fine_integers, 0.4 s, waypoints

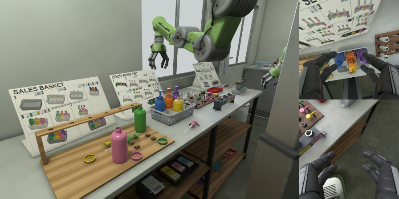R 434 -458 1021, 45 -12 -88, -26 -97 0, 64, tips 19 -40 146, 18 40 146, -18 40 146, -18 -40 146. L 604 284 1149, 0 -1 -100, 30 -95 1, 61, tips 19 39 147, 18 -38 147, -18 -38 147, -18 39 147. Base. Camera -435 588 1276, 93 -22 -31, -23 -97 0
43448,-45817,102142,29634,-3912,7414,6441,1882,-4028,14610,1842,4013,14629,-1842,4012,14592,-1842,-3992,14630,60381,28372,114919,31005,4714,32,6075,1854,3858,14685,1842,-3817,14658,-1842,-3827,14656,-1842,3853,14678,0,0,0

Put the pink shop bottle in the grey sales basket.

43511,-45830,102107,29631,-3913,7394,6530,1881,-4043,14611,1842,4042,14632,-1842,4120,14594,-1842,-4056,14627,53132,41454,112097,29930,9405,-63,6147,1854,3952,14680,1842,-3862,14660,-1842,-3859,14657,-1842,3898,14680,-7,7,0
